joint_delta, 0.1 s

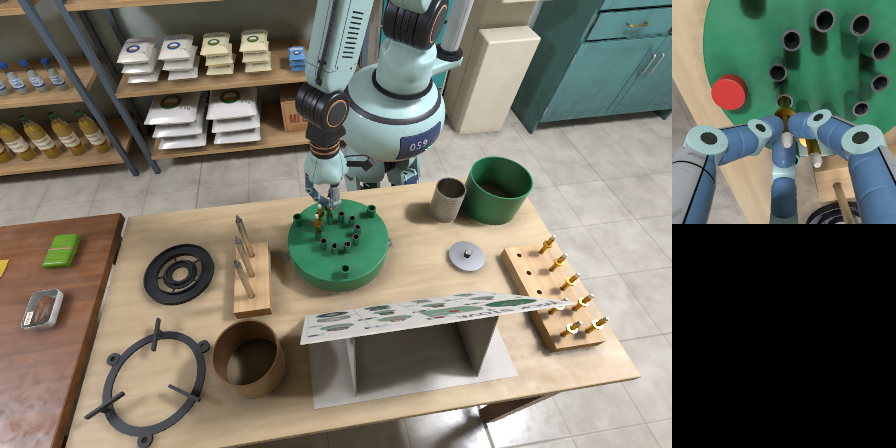R joints 63 30 126 14 22 -12, 176 -352 145, 2 0 -100, 43 -90 1, 4, tips 0 -9 146, 10 6 146, -8 5 146. Torso joints 317. Base. Camera 654 -610 766, -52 30 -80, 52 86 -1

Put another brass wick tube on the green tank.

R500500500500500504496t500499500i501501500m499501500 B500500500
